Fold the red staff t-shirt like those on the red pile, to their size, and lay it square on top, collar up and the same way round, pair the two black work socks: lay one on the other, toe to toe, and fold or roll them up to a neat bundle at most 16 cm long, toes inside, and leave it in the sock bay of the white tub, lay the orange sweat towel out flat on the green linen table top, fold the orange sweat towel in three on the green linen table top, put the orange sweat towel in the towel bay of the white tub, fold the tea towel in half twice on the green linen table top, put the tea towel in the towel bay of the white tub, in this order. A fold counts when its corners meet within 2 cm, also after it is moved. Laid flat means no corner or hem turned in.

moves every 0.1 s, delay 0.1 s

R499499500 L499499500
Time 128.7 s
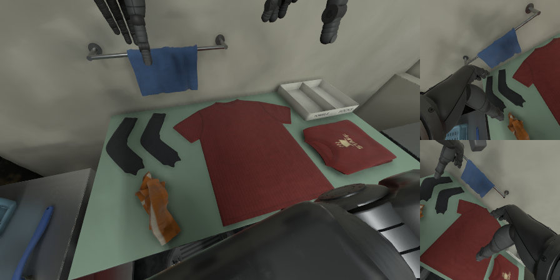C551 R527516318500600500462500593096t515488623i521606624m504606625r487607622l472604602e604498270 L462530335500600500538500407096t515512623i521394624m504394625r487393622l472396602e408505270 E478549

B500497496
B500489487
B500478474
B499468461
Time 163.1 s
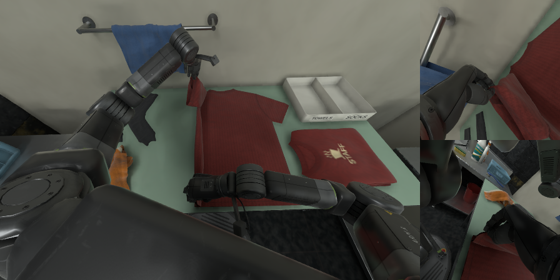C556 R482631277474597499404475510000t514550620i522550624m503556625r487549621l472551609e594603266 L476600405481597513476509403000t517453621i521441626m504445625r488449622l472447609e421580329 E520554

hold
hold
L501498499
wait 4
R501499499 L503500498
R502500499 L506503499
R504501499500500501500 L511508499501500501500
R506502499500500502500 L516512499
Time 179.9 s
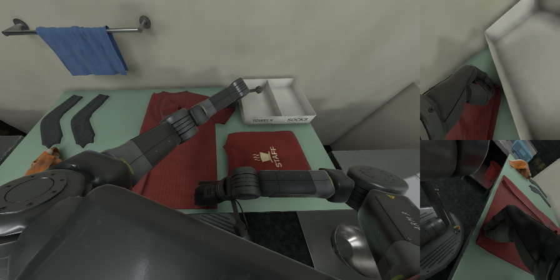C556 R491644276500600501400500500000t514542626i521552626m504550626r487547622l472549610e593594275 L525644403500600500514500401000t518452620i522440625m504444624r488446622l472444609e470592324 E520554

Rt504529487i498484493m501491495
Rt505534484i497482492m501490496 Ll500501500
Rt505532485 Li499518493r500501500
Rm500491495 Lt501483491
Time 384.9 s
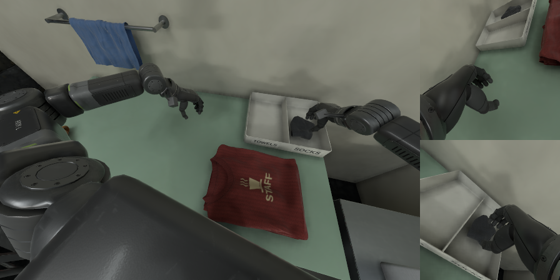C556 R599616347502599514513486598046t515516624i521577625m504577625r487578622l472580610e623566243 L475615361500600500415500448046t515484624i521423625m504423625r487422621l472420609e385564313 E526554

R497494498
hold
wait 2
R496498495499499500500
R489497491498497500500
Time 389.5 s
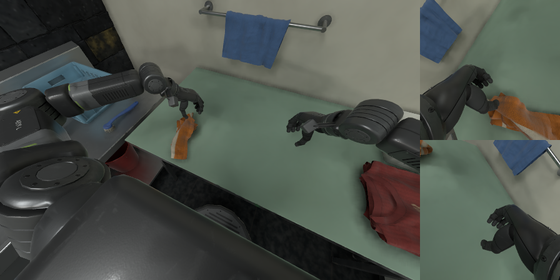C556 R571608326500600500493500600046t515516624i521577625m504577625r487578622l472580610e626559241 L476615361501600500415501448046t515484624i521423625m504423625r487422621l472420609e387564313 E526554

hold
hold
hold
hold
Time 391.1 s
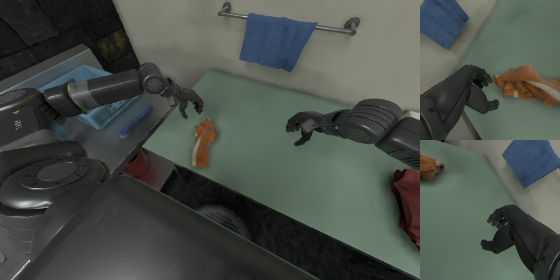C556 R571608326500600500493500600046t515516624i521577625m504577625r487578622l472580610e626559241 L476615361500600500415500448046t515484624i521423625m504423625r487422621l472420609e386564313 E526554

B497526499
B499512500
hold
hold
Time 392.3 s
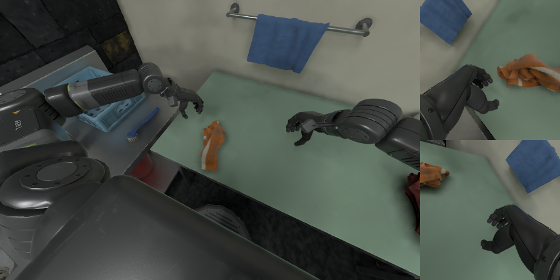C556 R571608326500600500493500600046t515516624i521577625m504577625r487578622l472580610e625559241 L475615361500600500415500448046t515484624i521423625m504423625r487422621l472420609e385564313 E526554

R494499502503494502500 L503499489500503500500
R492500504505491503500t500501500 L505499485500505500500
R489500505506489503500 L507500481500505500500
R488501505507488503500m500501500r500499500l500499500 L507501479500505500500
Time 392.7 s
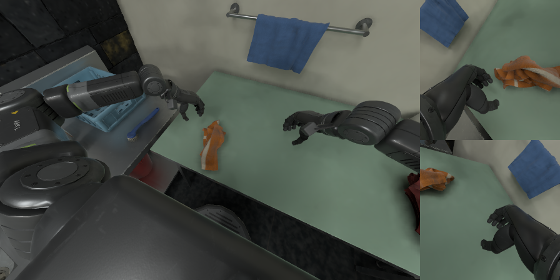C556 R568609327497600505484495599046t515516624i521577625m504577625r487578622l472580610e625560241 L477615357500600500412500452046t515484624i521423625m504423625r487422621l472420609e385564313 E526554

R487501505507488504500i500499500m500499500 L507501479500506500500
R487501505507488504500i499500500m500501500 L508501480500506500500
R487501506507488504500t500505500i500498500m500499500 L508502480500506500500
R486502506507487503500t500501500i500499500m500499500r500499500 L508503480500506500500
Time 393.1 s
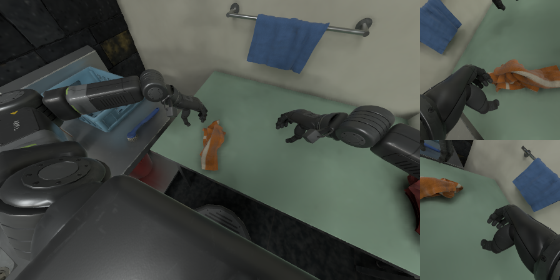C556 R563609330491599513469485594045t515517624i521577625m504577625r487577622l472579610e625563240 L479616350500600500409500458046t515484624i521423625m504423625r487422621l472420609e384564312 E526554

R486503506507487503500t500503500i500498500m500499500 L508503480500506500500
R485503506507487504500t500499500i500499500m500499500l501499500 L508503481500506500500
R485503507507488504500 L509504481500506500500
R484503507507488504500m500499500r500499500 L509504482500506500500t500499500r500501500l500501500
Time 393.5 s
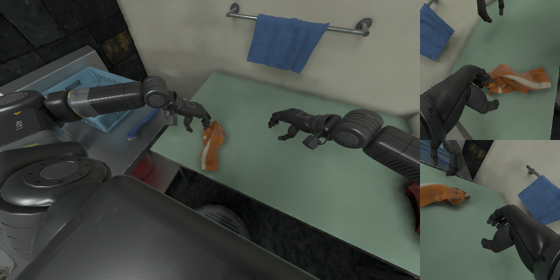C556 R558610333485597519456477587041t515520624i521575625m504576625r487576622l472578610e624565241 L482617343500600500406500465046t515484624i521423625m504423625r487422621l472420609e385565312 E526554

R484504507507488503500 L509504482500505500500i500501500
R484504506507487503500m500499500 L508504482500505501500
R484504507507487504500t500504499i500498500l500499500 L509505482500506501500
R484503507507487504500t500501500i500499500l500500499 L509505482500506500500
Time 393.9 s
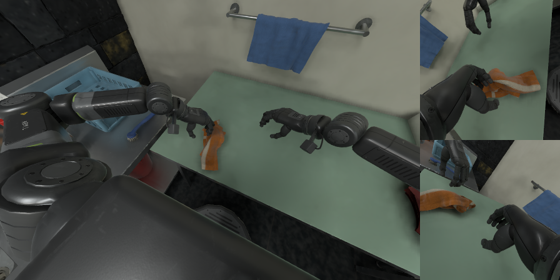C556 R550612336476594525442466574041t515519624i521575625m504575625r487575622l473578610e622568244 L486619336500600500404500473044t515483624i521423625m504423625r487423622l472421609e386567313 E526554

R483503508507488504500t500503500i500499500l500499500 L509505483500506500500m500501500
R483503508507488504500t500499500m500499500r500499500 L509504483500505500500
R483505508506488504500t500503500i500498500l500499500 L510505484500505500500t500495500i500502500
R483506508505488505500t500499500i500499500m500499500r500499500l500499500 L510506484500504500500t500499500i500501500m500501500r500501500l501501500
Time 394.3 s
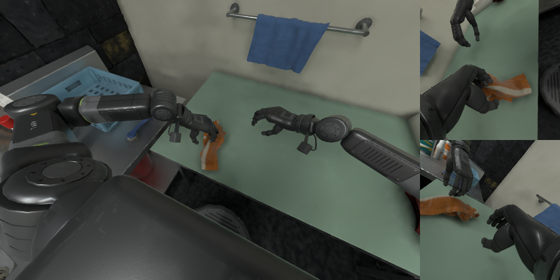C556 R544613339468591528434458562038t515521624i521573625m504575625r487575622l473577609e619574248 L489621330499600500402500479044t515483624i521424625m504424625r487423622l472421609e388569315 E526554

R482506508504487507500t500503500i500499500r500499500e482527512 L510508484500505500500t500497500i500502500m500502500
R482506508504487508500t500499500m500499500r500499500l500499500 L510509484500505500500t500501500i499500500m501500500
R481507508504488508500t500503500i500498500m500500501 L510509485500505500500i500500501m501500500
R480508508504488507500t500499500i500500501m500499500r500499500l500499500 L510509485500504500500i500500501r500501500
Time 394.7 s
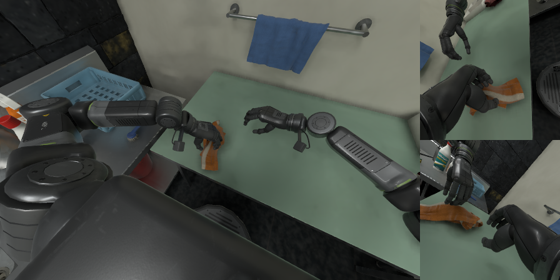C556 R536616343454585526428447546036t515522624i521572625m504573625r487574622l473576609e613585252 L493625324500600500401500486040t515480624i521425625m504425625r487424622l473422609e391573317 E526554

R480508509504488507500t500503500i500499500 L510510485500504500500i500501500m500501500
R479509509504488507500t500499500i501500500m500498500r500499500l500499500 L510511484500505500500l500501500
R479510509504488508500i500500499 L511511485500505500500
R479510509504489507500t500499500r500499500l500499500 L511511486500505500500
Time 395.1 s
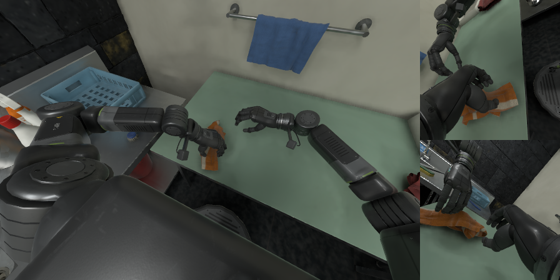C556 R527620347442579522428439532034t515523624i521571625m504572625r487573622l473575609e602595259 L497630318500600500400500492040t515481624i521426626m504425625r487425622l473423609e394577318 E526554

R479509509504489507500 L510511487500504500500t500499500
R481508508504490506500 L509510488500504500500
R485506505503492505500 L507507491
R491503503502495503500 L505505494500502500500
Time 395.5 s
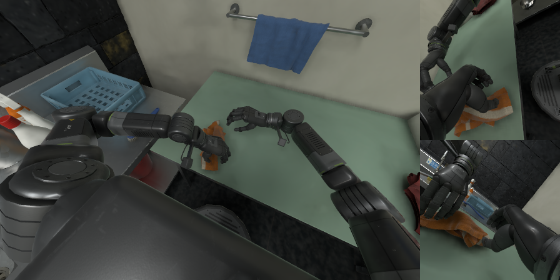C556 R519623350433572517430431518034t515522624i521572625m504572625r487572622l473574609e589600266 L500634314499600500400499498040t515481624i521426626m504426625r487425622l473423609e398582320 E526554

R496501501i500500501 L503502496
hold
hold
Ri500499500
hold
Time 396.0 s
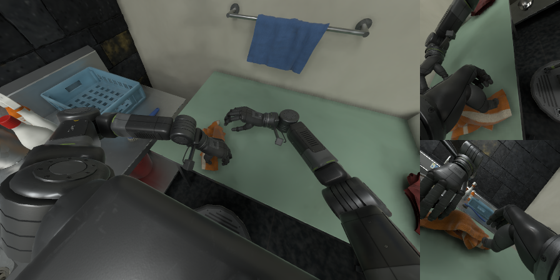C556 R517624351431571515431429515034t515522624i521571626m504572625r487572622l473574609e585600269 L501635313499600500400499499039t515480624i521426626m504426625r487425622l473423609e400584320 E526554

L500501499
L501504499
L501509499
L502513499
L502514499501500499500
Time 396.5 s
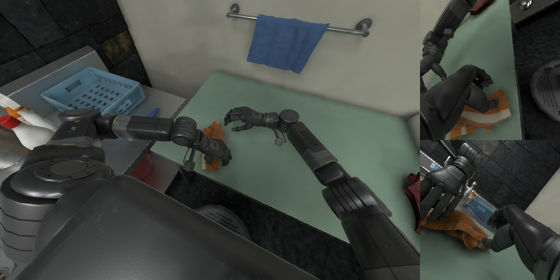C556 R517624351431571515431429515034t515522624i521571626m504572625r487572622l473574609e585600269 L501638313499600500400499499039t515480624i521426626m504426625r487425622l473423609e400585320 E526554

L502512498e500503499
L501509498
L501507499
L501506499
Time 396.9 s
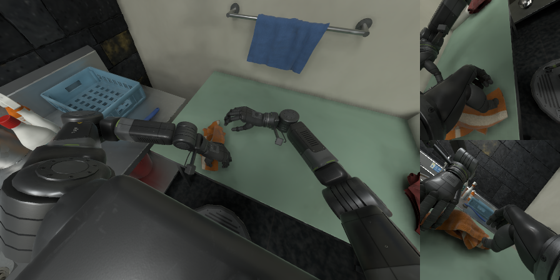C556 R517624351431571515431429515034t515522624i521571626m504572625r487572622l473574609e585600269 L502642313500600501400500499039t515480624i521426626m504426625r487425622l473423609e400586319 E526554

L500505499
L500504499
L500504499
L500504499
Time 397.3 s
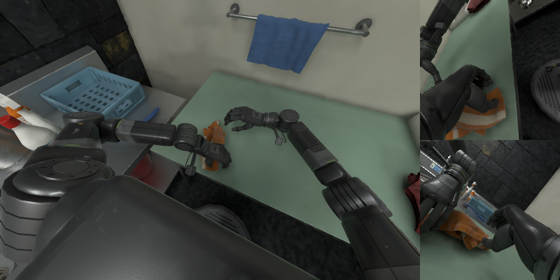C556 R517624351431571515431429515034t515522624i521571626m504572625r487572622l473574609e585600269 L502644313500600501400500499039t515480624i521426626m504426625r487425622l473423609e401587319 E526554

Lt501500501
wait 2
L499504499t501499500i500502500r500505500l500505500
L497504499t501492499i500505500m500502500r500507500l500507500
Lt501496500i500504500m500504500r500503500l500503500
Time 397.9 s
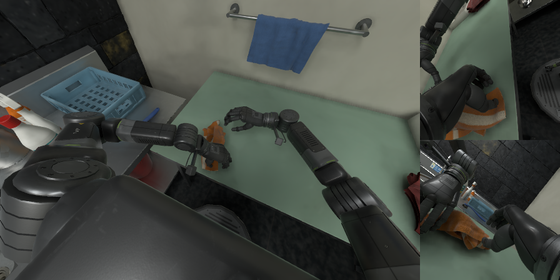C556 R517624351431571515431429515034t515522624i521571626m504572625r487572622l473574609e585600269 L502644313500600501400500499039t514480624i521426626m504426625r487426622l473424609e401587319 E526554

L497504499t501492499i500504499m500502499r500503500l500503500
L498503499t501500500i500502500m500502500r500501500l500501500
L497503500t501497500i500503500m500504500r500503500l500503500
L498503499t501503501
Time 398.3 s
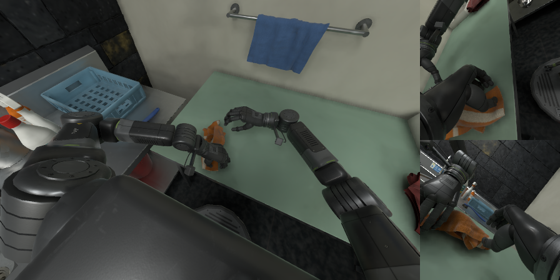C556 R517624351431571515431429515034t515522624i521571626m504572625r487572622l473574609e585600269 L501644313500600501400500499030t514476624i521432625m504429625r487431622l473430609e400586319 E526554

L497503499t501503501i500504500m500505500r500503500l500503500
L497503499t501500500i500501500m499500500r500504500l500504500
L496503499t501492499i500505499m500501500r500505500l500504500
L496503499t500501501i500502500m500502500r500502500l500502500
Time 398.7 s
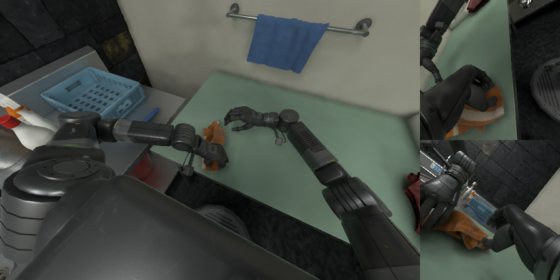C556 R517624351431571515431429515034t515522624i521571626m504572625r487572622l473574609e585600269 L500644313500600501400500499024t515473623i521435625m504433625r487436622l472434609e399586318 E526554

L497503499t500499501i500504500m500505500r500503500l500503500
L497503499t500499501
L497503499t500499501i500504500m500505500r500503500l500504500
L497503499499500499500t500499501m500505500
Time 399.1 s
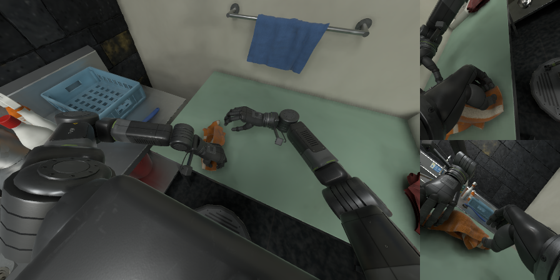C556 R517624351431571515431429515034t515522624i521571626m504572625r487572622l473574609e585600269 L499644313500600501400500499015t515469623i521439625m504438625r487439622l472437609e398585318 E526554

L497503499t500499501i500504500m500505500r500504500l500503500
L497503499t500498501r500503500
L497503499t500498501i500505500m500505500r500505500l500504500
Lt500498501i500505500m500505500r500505500l500505500
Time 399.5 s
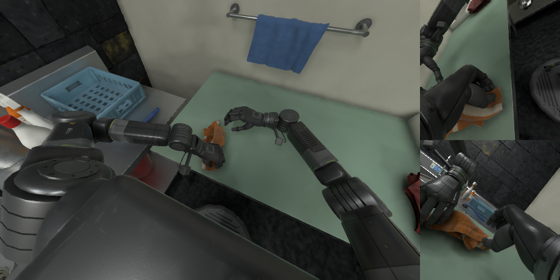C556 R517624351431571515431429515034t515522624i521571626m504572625r487572622l473574609e585600269 L498644313501600500400501499008t515465624i521442625m504443625r487443622l472440609e397584317 E526554

Lt501497501i500506500m500505500r500505500l500505500
Lt501496500i500507499m500506500r500505500l500505500
Lt501500500i500509498m500506499r500506500l500505500
Lt501496499i500506498m500503499l501505500
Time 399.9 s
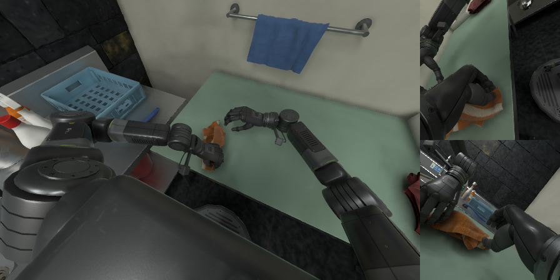C556 R517624351431571515431429515034t515522624i521571626m504572625r487572622l473574609e585600269 L498644313502600500400502499002t515464625i521445627m504447627r487449622l472447609e396584317 E526554

Lt502483495i499511496m501505497
L498505499t503472489i498516493m501508495
Lt504466485i498518492m501510495
Li499519492
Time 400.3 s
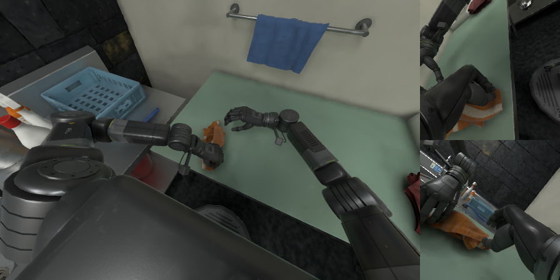C556 R517624351431571515431429515034t515522624i521571626m504572625r487572622l473574609e585600269 L498644313502600500400502499001t514464625i519448626m504448626r487452622l473451609e396584317 E526554

hold
hold
Lt503467485m500511494
hold
hold
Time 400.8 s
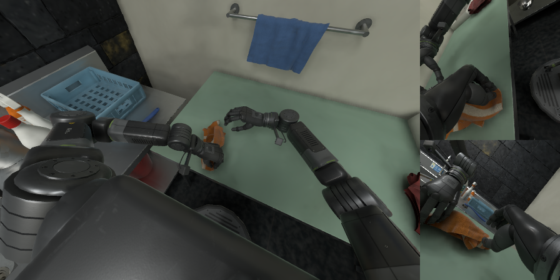C556 R517624351431571515431429515034t515522624i521571626m504572625r487572622l473574609e585600269 L498644313502600500400502499000t515463625i523448626m504448627r487452622l473451609e396584317 E526554

hold
L499503499
L499500499
L499495499
L499489499
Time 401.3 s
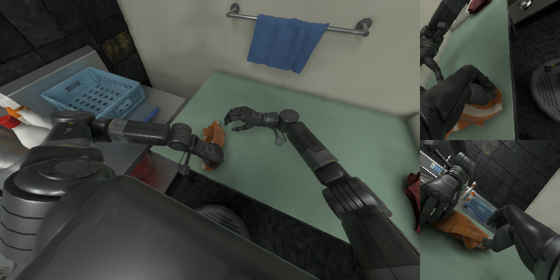C556 R517624351431571515431429515034t515522624i521571626m504572625r487572622l473574609e585600269 L498643313502600500400502499000t515463625i523448626m503448626r487453622l473451609e396584317 E526554

L500485500
L501483500
L502483501
L501483501
